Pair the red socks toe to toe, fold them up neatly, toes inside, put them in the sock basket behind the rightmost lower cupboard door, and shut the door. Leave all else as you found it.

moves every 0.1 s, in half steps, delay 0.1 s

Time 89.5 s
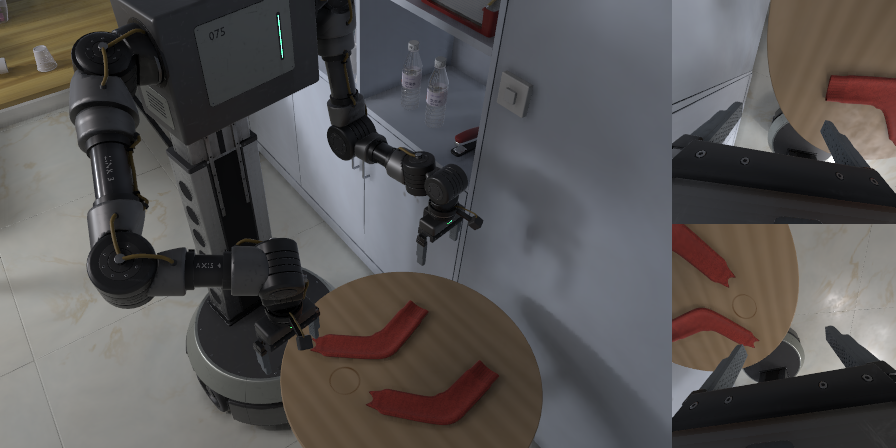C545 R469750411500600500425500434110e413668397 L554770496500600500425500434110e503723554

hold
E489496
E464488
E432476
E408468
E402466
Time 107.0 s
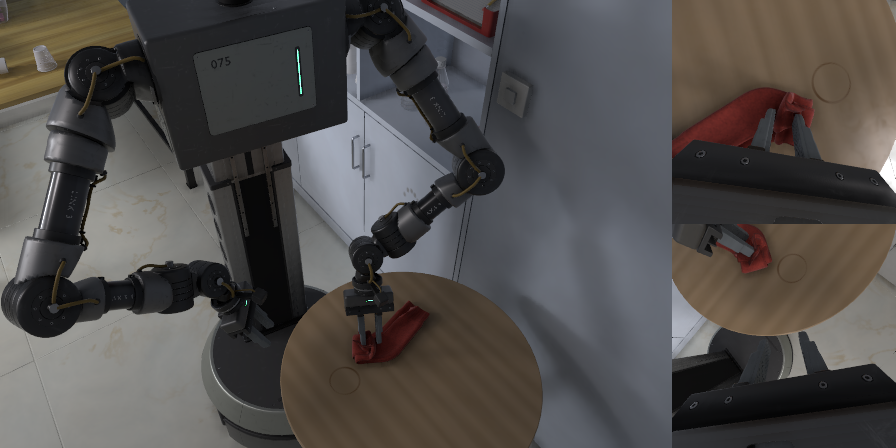C545 R453771437548588497495500400041e374686396 L511792445505588452401500489026e569699491

L504472500
L496456500501500498490
L470462496e496498488
L437482492500500500482e468516476
L419498491e446530474
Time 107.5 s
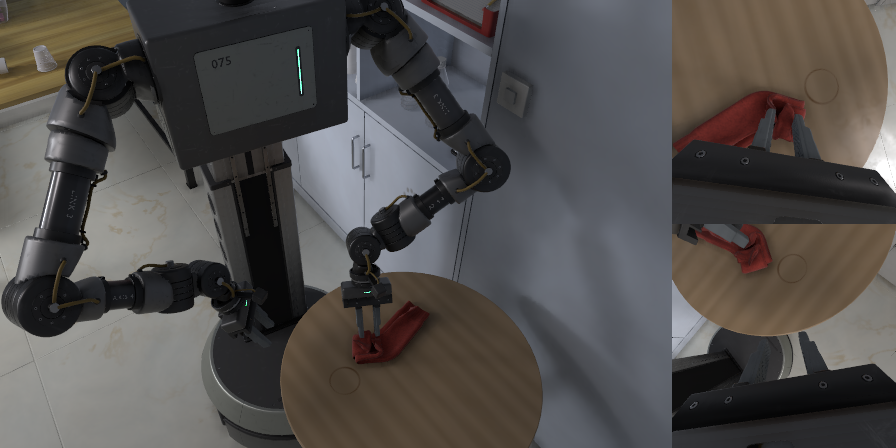C545 R454771437548588497495500400041e374686396 L508784444505588452401500489018e571697491

L419508491e439534477
L440526494e446528481
L469544497e460522490
L506542501e488508500
L535526505e516494508
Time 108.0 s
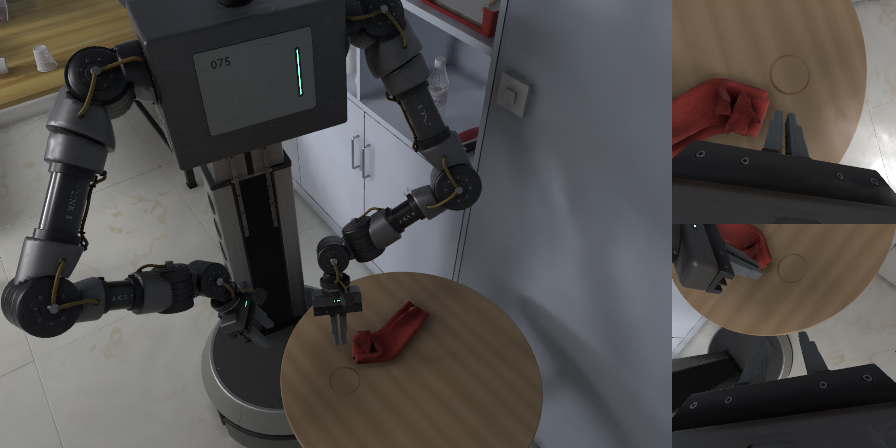C545 R453772437548588497495500400041e374686396 L493791443505588452401500489006e557705486

L554512507e536482515
L563504508e542478516
L564500506501500491500e534480509
L563500508504500479495e519488500
L563500508505502465500
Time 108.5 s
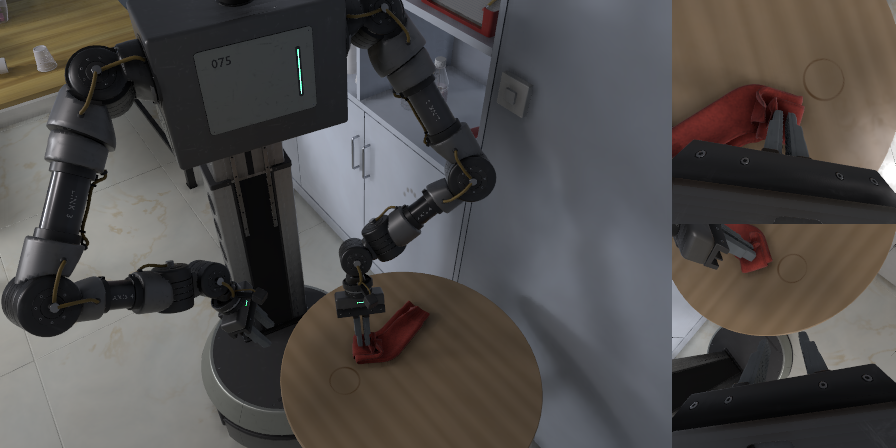C545 R453772437548588497495500400041e374686396 L509793444509588453401505489006e564701488

L563498508505500456500
L554486507505500456500
L544472505505500461500
L524450503503500476500
L504430500
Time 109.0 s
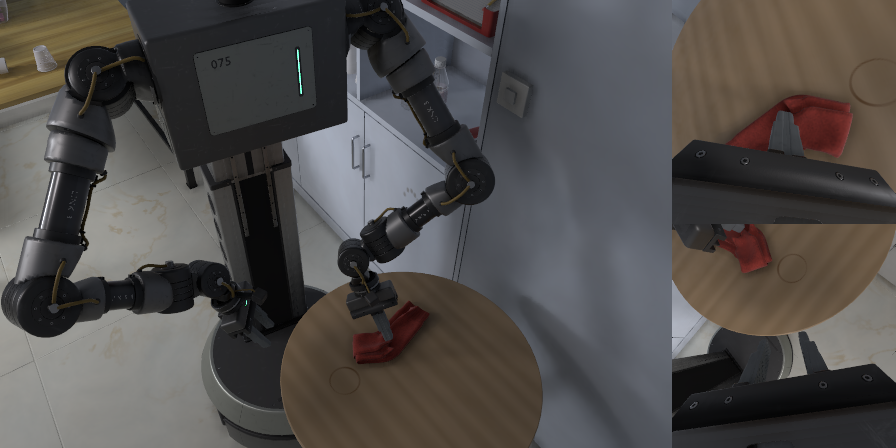C545 R453772437548588497495500400041e374686396 L523789446539581456408539491000e563700485

L498446499
L498478499
hold
L500500500
L499500502501500498514
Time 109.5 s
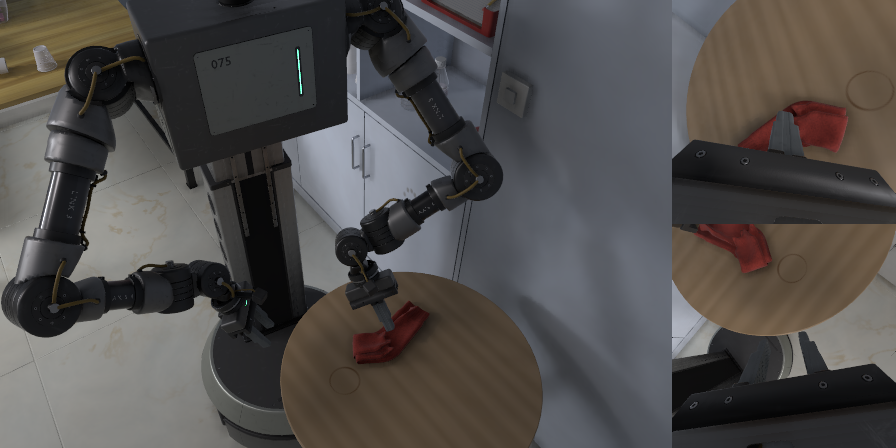C545 R453772437548588497495500400041e374686396 L522780446540581456409540491000e567698485

L504500505505518499507
L509502508510542499509
L514502511514554499500
L513504513516556500508
L512504514516556500500
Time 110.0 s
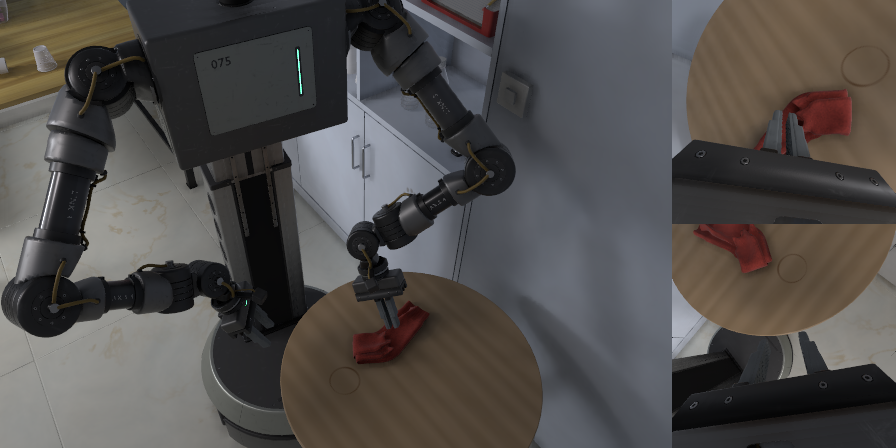C545 R453772437548588497495500400041e374686396 L524780447527584453411541522012e572691481

L514504515514556499504e529446475
L514504515514556499500e538462511
L513504517516556500504e545474537
L513502517516556500500e545480549
L515502518514556499505e540482550
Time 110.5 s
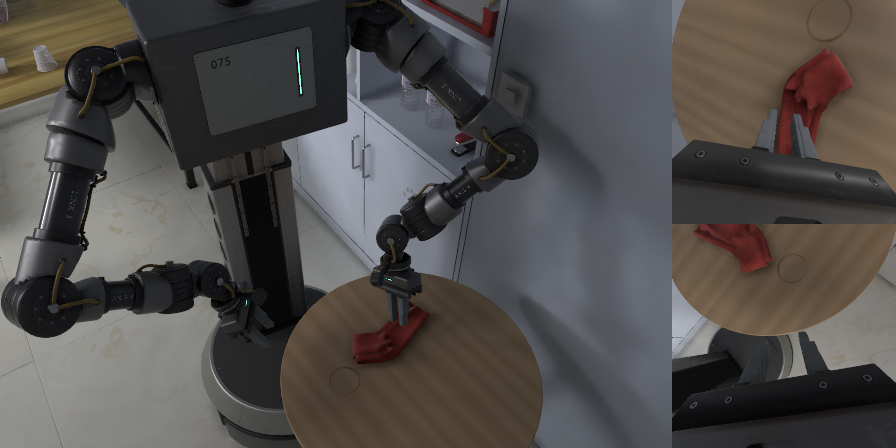C545 R453772437548588497495500400041e374686396 L528782451503590457436535568020e581679479

L516502517514556499500e533482546
L513502517514554499504e527486540
L515502518514554499500e521490534
L516502519514556499504e516488517
L517502518516556500500e509480494
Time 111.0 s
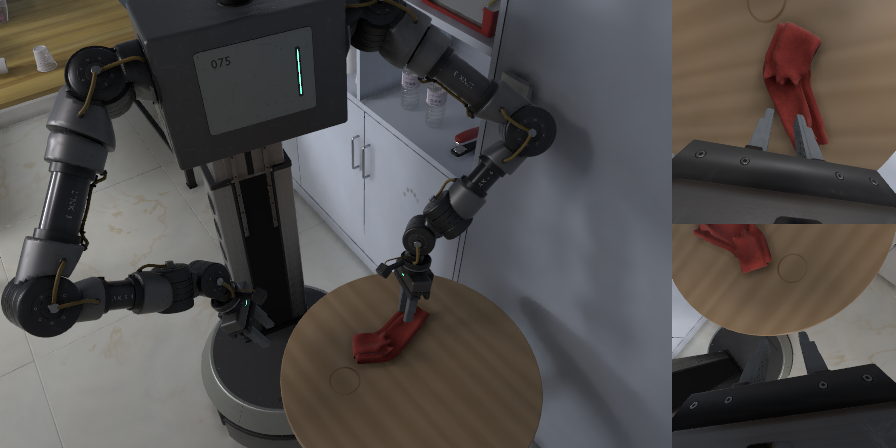C545 R453772437548588497495500400041e374686396 L532782456486595473480524595033e590675491

L517502518516556500504e504480481
L516502519514556499500e499480474
L518502520514556499504e494484471
L520502521515556498500e492486467
L521502520515554498504e489498472
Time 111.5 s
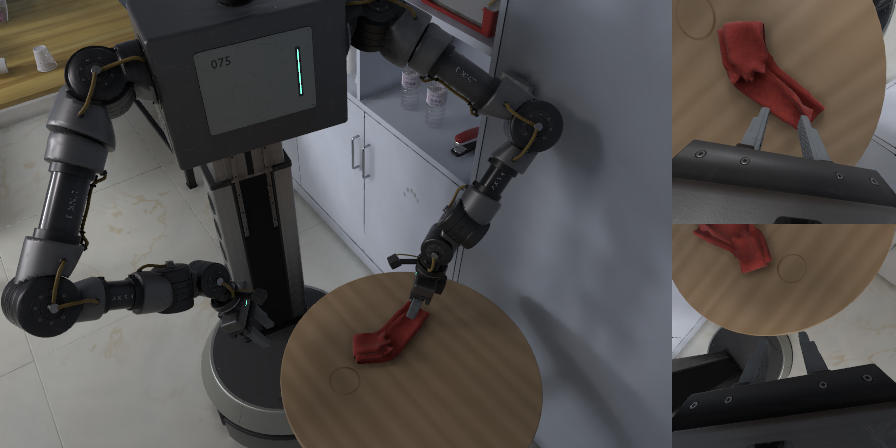C545 R453771437548588497495500400041e374686396 L537783461478597497532511594041e591670487

L521502520517554499500e487498471
L519500519516554500500e483498466
L513500513510536499500e487500478
L506500506
L502500501501502498500
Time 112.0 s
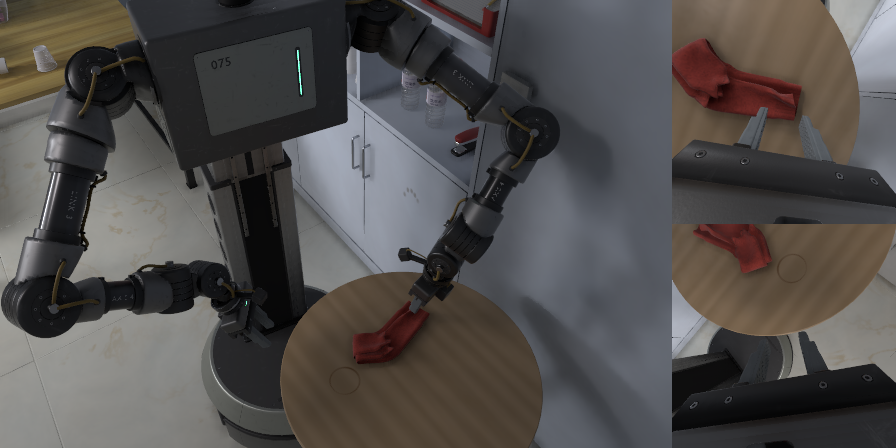C545 R453772436548588497495500400041e374686396 L542783466482597517568500574045e587670480

L500500500
L499502502500500500500
L494514513500494500500
L490530529500488500500
L491546527500490500500
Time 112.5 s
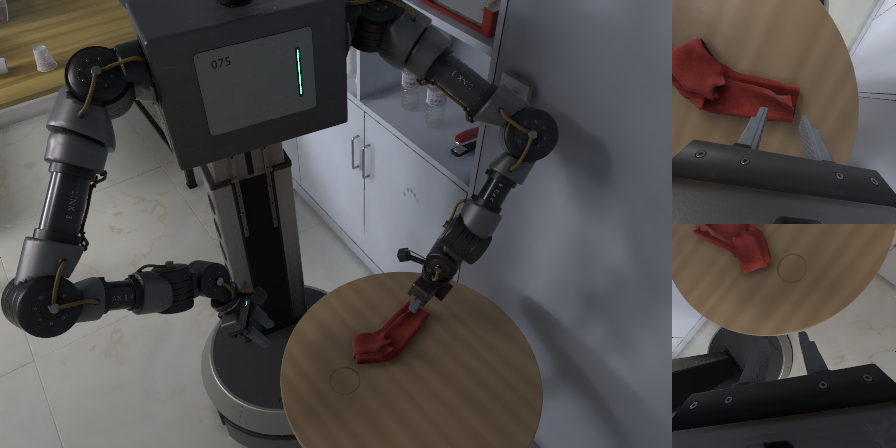C545 R453772437548588497495500400041e374686396 L541785468482597517566500575045e587671480

L497558512
L499556502
L499548497500500500491
L499530497
L496510495498500499482
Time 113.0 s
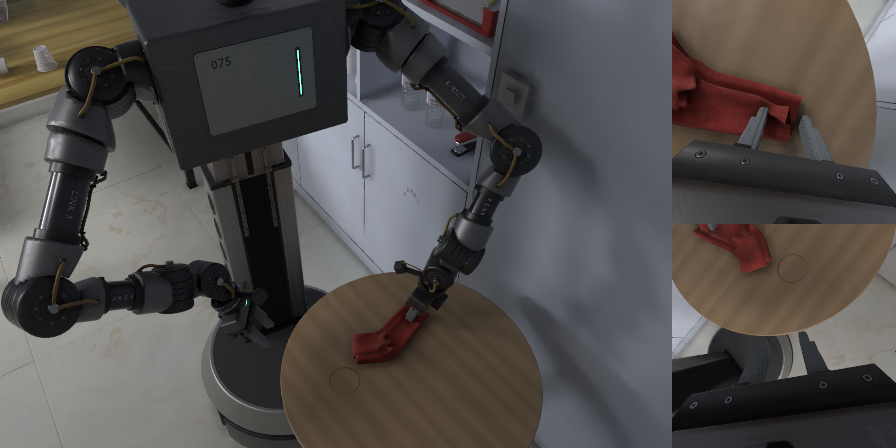C545 R453771437548588497495500400041e374686396 L540798470481597517564500577044e582680482

L494510494
L498510499503500499490
L495508497
L498508499501500498491
L496510495
